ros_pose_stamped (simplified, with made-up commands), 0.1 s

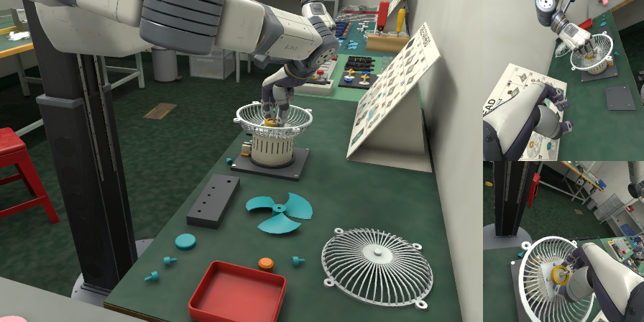R 431 3 105, -1 -1 -100, -69 72 0, 21, tips 15 22 124, 16 72 125, 7 45 63, -10 43 56, -22 42 50. L 461 260 191, 0 -1 -100, -50 87 -1, 24, tips 15 -27 124, 24 -66 126, 7 -67 125, -10 -41 66, -21 -39 60. Base. Camera 628 -820 459, -28 83 -48, 95 32 0
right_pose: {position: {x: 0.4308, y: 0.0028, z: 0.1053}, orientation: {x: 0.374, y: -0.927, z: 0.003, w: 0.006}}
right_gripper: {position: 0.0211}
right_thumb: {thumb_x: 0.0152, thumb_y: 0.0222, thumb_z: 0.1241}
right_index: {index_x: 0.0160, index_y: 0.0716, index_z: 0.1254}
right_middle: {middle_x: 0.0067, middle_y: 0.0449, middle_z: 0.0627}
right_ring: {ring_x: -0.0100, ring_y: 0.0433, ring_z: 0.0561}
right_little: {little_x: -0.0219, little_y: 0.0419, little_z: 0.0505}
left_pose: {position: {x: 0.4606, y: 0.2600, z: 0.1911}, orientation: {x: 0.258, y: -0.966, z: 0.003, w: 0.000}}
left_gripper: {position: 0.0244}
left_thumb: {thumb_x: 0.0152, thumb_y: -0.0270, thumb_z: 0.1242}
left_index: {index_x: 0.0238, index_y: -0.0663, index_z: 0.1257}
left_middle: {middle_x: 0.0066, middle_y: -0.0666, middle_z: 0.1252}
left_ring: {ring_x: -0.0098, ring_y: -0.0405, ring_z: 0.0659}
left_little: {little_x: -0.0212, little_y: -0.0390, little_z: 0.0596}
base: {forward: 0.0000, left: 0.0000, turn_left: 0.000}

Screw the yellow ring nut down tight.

right_pose: {position: {x: 0.4300, y: 0.0015, z: 0.1003}, orientation: {x: 0.375, y: -0.927, z: 0.004, w: 0.007}}
right_gripper: {position: 0.0060}
right_thumb: {thumb_x: 0.0185, thumb_y: 0.0476, thumb_z: 0.1164}
right_index: {index_x: 0.0189, index_y: 0.0455, index_z: 0.1172}
right_middle: {middle_x: 0.0068, middle_y: 0.0450, middle_z: 0.0627}
right_ring: {ring_x: -0.0101, ring_y: 0.0435, ring_z: 0.0560}
right_little: {little_x: -0.0216, little_y: 0.0419, little_z: 0.0504}
left_pose: {position: {x: 0.4607, y: 0.2596, z: 0.1912}, orientation: {x: 0.258, y: -0.966, z: 0.003, w: 0.000}}
left_gripper: {position: 0.0246}
left_thumb: {thumb_x: 0.0152, thumb_y: -0.0274, thumb_z: 0.1242}
left_index: {index_x: 0.0238, index_y: -0.0662, index_z: 0.1252}
left_middle: {middle_x: 0.0065, middle_y: -0.0667, middle_z: 0.1251}
left_ring: {ring_x: -0.0099, ring_y: -0.0406, ring_z: 0.0654}
left_little: {little_x: -0.0210, little_y: -0.0389, little_z: 0.0596}
base: {forward: 0.0000, left: -0.0003, turn_left: -0.001}
